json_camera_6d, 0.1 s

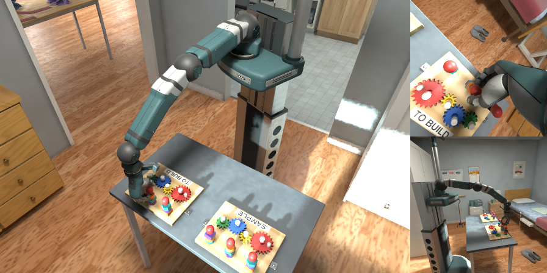R -221 213 1135, 33 24 91, -41 91 -9, 35, tips 16 22 125, 21 71 126, 4 72 125. Base. Camera 1020, -2 -74 -67
{"arm": {"position": [-0.221, 0.213, 1.135], "rotation": [0.850, 0.343, -0.401, -0.410, 0.907, -0.093], "gripper": 0.035, "thumb": [0.016, 0.022, 0.125], "index": [0.021, 0.071, 0.126], "middle": [0.004, 0.072, 0.125]}, "base": [0.000, 0.000, 0.000]}

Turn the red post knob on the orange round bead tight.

{"arm": {"position": [-0.219, 0.212, 1.136], "rotation": [0.999, 0.008, -0.035, -0.015, 0.982, -0.186], "gripper": 0.035, "thumb": [0.016, 0.022, 0.125], "index": [0.021, 0.071, 0.126], "middle": [0.004, 0.072, 0.125]}, "base": [0.000, 0.000, 0.000]}
